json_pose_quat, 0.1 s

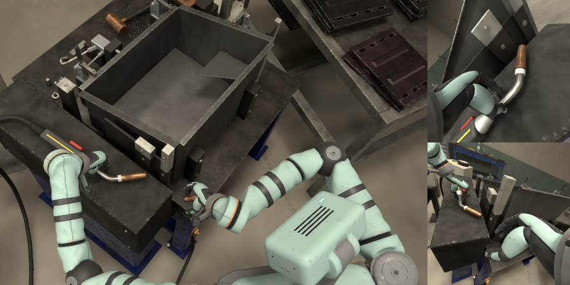R 398 196 889, -1 42 -91, 100 2 0, 36, tips 13 15 105, 18 63 105, 3 63 105. L 559 435 802, -1 -1 -100, -71 70 0, 9, tips 6 -23 104, 18 -44 104, 4 -44 102. Camera 36 332 1982, 44 -19 -88, -16 -98 14
{"right": {"position": [0.398, 0.196, 0.889], "rotation": [0.155, -0.684, -0.696, -0.152], "gripper": 0.036, "thumb": [0.013, 0.015, 0.105], "index": [0.018, 0.063, 0.105], "middle": [0.003, 0.063, 0.105]}, "left": {"position": [0.559, 0.435, 0.802], "rotation": [0.004, 0.388, -0.922, 0.002], "gripper": 0.009, "thumb": [0.006, -0.023, 0.104], "index": [0.018, -0.044, 0.104], "middle": [0.004, -0.044, 0.102]}}

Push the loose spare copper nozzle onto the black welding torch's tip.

{"right": {"middle": [0.003, 0.064, 0.105]}, "left": {"position": [0.565, 0.440, 0.801], "rotation": [0.001, 0.384, -0.923, 0.001], "gripper": 0.000, "thumb": [0.011, -0.061, 0.086], "index": [0.016, -0.021, 0.089], "middle": [0.004, -0.033, 0.096]}}
